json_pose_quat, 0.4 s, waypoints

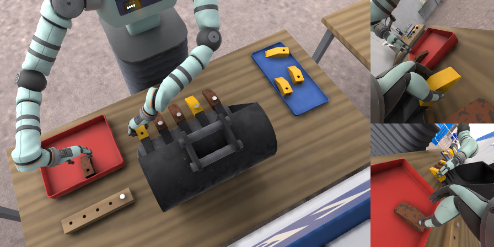R 409 -443 103, 0 0 -100, 0 100 0, 48, tips 13 9 105, 20 70 106, 6 70 105. L 385 -202 65, 1 1 -100, 1 100 1, 33, tips 14 -15 105, 18 -60 106, 3 -61 106. Base. Camera 895 -206 1051, -41 16 -90, 44 90 -4
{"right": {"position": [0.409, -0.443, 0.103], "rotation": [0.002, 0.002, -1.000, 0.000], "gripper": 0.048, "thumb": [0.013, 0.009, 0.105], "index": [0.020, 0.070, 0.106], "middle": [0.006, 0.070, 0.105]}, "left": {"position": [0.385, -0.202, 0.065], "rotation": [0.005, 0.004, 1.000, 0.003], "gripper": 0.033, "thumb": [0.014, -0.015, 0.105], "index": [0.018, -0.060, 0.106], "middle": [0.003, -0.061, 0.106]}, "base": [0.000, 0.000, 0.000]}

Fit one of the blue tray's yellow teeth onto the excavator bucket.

{"right": {"rotation": [0.002, 0.002, -1.000, 0.002], "thumb": [0.013, 0.008, 0.105], "index": [0.020, 0.069, 0.106]}, "left": {"position": [0.385, -0.201, 0.066], "gripper": 0.026, "thumb": [0.013, -0.017, 0.104], "index": [0.018, -0.059, 0.105], "middle": [0.003, -0.060, 0.105]}}
